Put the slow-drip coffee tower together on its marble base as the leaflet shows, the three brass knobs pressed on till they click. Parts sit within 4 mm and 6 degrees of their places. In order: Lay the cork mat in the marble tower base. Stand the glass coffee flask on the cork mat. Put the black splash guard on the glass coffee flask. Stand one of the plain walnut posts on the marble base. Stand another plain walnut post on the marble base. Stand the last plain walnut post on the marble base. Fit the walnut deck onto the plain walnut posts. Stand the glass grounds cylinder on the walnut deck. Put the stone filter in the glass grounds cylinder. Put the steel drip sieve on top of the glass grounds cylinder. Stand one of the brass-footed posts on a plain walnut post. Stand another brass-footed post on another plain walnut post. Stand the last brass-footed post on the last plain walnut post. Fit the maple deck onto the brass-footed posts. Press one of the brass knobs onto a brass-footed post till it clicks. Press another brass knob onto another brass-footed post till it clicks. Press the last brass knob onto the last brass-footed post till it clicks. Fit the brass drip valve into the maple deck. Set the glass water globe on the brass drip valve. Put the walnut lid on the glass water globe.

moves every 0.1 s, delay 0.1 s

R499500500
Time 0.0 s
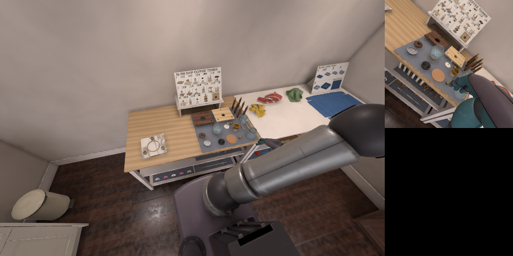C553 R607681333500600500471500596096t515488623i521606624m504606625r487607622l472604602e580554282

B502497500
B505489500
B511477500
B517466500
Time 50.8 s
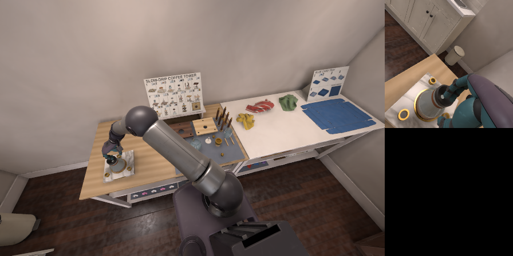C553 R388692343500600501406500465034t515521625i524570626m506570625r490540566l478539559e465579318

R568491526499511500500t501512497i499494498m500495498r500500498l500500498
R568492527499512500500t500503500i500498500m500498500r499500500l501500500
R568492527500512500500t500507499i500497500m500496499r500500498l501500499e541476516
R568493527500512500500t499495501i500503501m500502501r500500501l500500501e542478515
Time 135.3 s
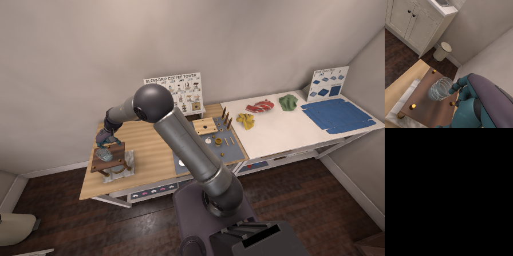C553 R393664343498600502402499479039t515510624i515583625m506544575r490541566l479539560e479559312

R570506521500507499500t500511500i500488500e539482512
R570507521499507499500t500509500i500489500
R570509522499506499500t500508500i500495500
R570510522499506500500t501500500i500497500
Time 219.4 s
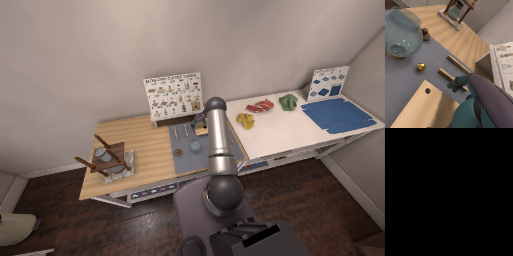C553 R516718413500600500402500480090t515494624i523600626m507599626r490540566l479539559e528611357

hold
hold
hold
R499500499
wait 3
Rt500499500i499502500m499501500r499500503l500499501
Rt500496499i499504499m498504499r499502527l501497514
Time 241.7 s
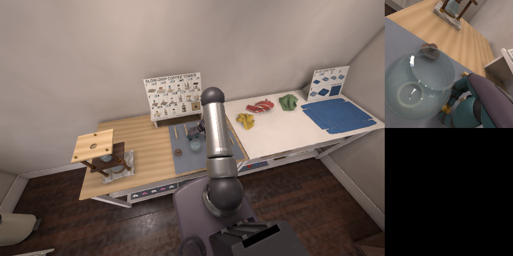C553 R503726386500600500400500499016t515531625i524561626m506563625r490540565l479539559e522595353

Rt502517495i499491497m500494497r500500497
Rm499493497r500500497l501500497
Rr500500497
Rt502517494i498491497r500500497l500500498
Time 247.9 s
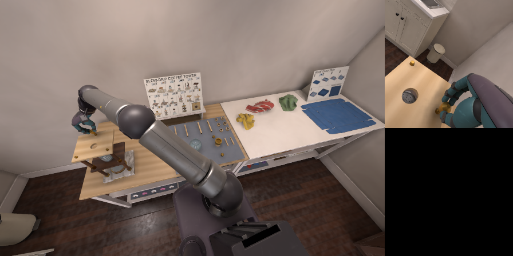C553 R366644354498600500402498479014t515532624i524561626m506562625r490543556l478542551e461576309

R503504500
R502505499
R502509499
R501511499
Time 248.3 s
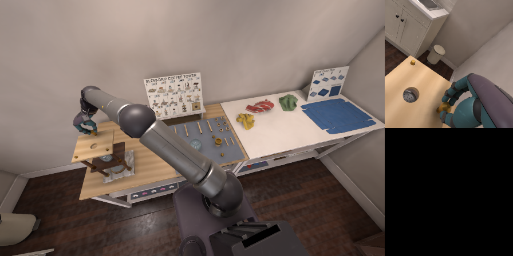C553 R366647354498600498402497479014t515532624i524561626m506562625r490543556l478542551e461576310

R502509499
R502505499
hold
hold
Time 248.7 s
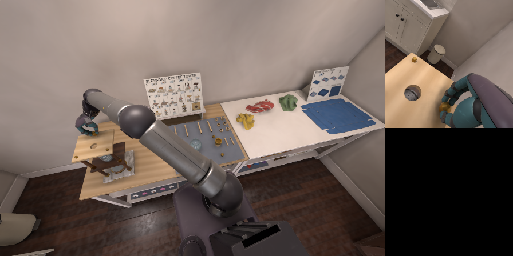C553 R366649354498600498402497479014t515532624i524561626m506562625r490543556l478542551e461577310

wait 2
R501502499
R501504499
R501507499
R502509499
R502511499
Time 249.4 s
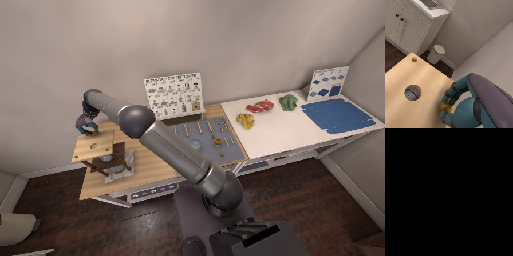C553 R365650354497600499402497479014t515532624i524560625m506562625r490543556l478542551e460578310

R502513499
hold
hold
R503507499
R503502499
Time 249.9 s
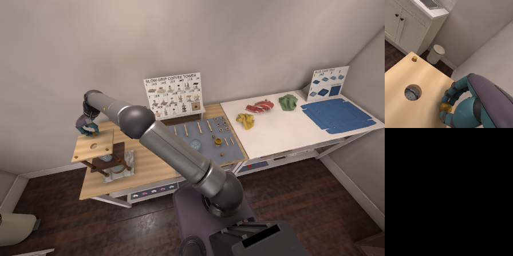C553 R365650354497600499402496479014t515532624i524560625m506562624r490543556l478542551e459578311

R503498499
R503494499
R502494499
hold
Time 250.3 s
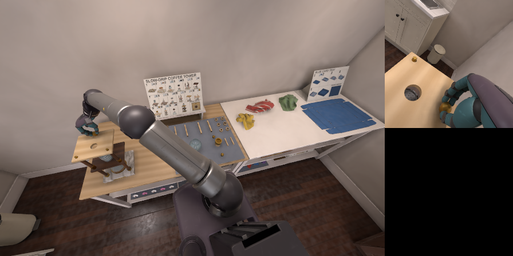C553 R366649354498600498402498479015t515532624i524560625m506562625r490543556l478542551e460577310

R502495499
hold
hold
hold
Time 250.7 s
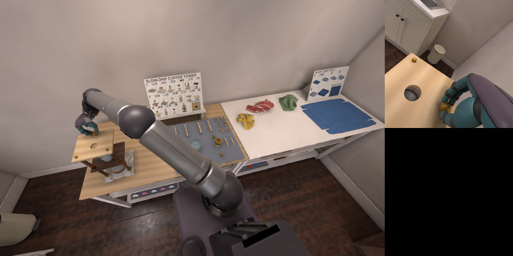C553 R366649354498600498402497479015t515532624i524560625m506562625r490543556l478542551e461577310

R502499500
R502500500t502517494i499492497m500493497
Rt501506498i500497499m500498499
R502500499t500499500i500501500m500501500
Rt500497500i499503500m500503500
Rt500495500i500505500m500505500
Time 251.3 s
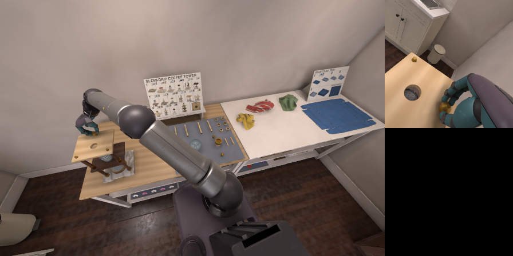C553 R366649354498600498402497479019t515530624i524563626m506564625r490543556l478542551e461577310

Rt500493500i500508500m500507500r500498504l500498503
Rt500495500i500506500m500505500r500499503l500499503
Rt500498500i499503500m500501500r500498506l501498506
Rr500499504l501500504
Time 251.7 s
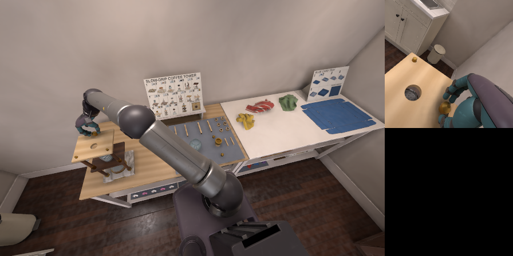C553 R366649354498600498402497479031t515524624i524570625m506570625r490542560l478540554e460577310

Rr500500504l500500503
Rr500500502l500500502
Rr500500502
R501498499r500500502
R501492499r500500502l500500501
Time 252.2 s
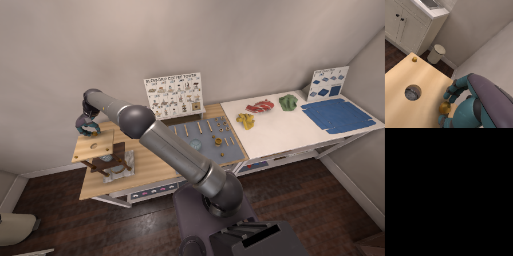C553 R366649354498600498402497479031t515524624i523570625m506569625r490541564l478540558e460577310

R502485499r500499501
R507478500r500499501l501499501
R515476502500501500500t500498500i500502500m500503500e511484500
R530480507500502500500
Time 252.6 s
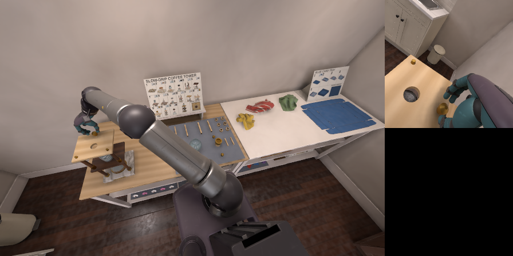C553 R367644354498600498402497479032t515523624i523570626m506570625r490540566l479539560e462574309

R546488511500504500500t500498500
R559497513500505500500
R566505514500506500500
R568511515500506500500e535470501
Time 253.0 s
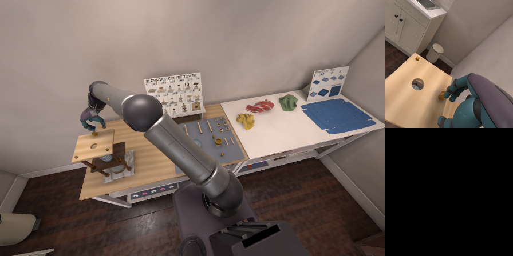C553 R381641357497600498401497483035t515522624i523572626m506572625r490540566l479539560e472562308

R569515516500506499500e535475503
R569517516500506499500
R569518516500506499500
R568519515500506499500
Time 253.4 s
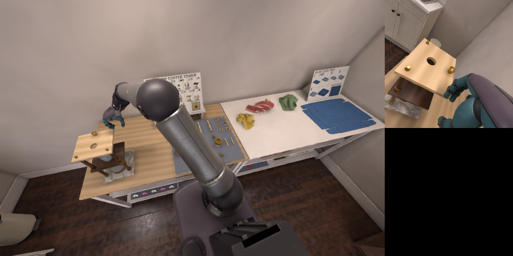C553 R404646362498600499400498490035t515522624i523572626m506572625r490540566l479539560e484554308

R567521516500506499500
R567522516500506499500
R567523516500506500500
R567523515500506500500e525495513
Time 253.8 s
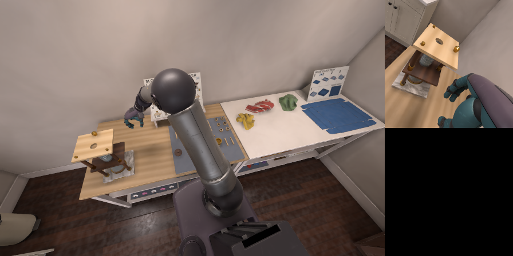C553 R429654367498600499400498498035t515522624i523572626m506572625r490540566l479539560e492550310

R567524515500506500500e524497515
R566524515500506499500e523500516
R566525516500506499500
R566526515500505499500
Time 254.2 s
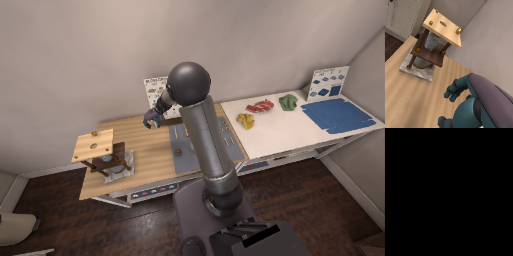C553 R448662371498600499400498505035t515522624i523572626m506572625r490540566l479539560e500550315

R566526515501506500500
R566527515501506500500
R566528515500506499500
R565528515500505499500
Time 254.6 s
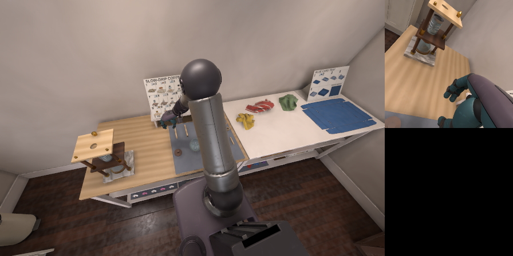C553 R470671376498600500401498511035t515522624i523572626m506572625r490540566l479539560e507552322

R564529515500505499500
R564529515500506500500
R564530515500506500500e528520528
R564531515500506500500
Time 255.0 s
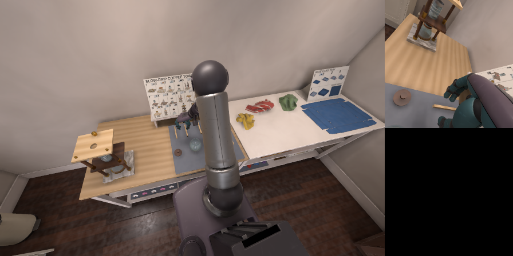C553 R494682381499600500402499519035t515522624i523572626m506572625r490540566l479539560e515558331

R563532515501506499500
R562533514501505499500
R562533514501505499500
R561535514500505500500
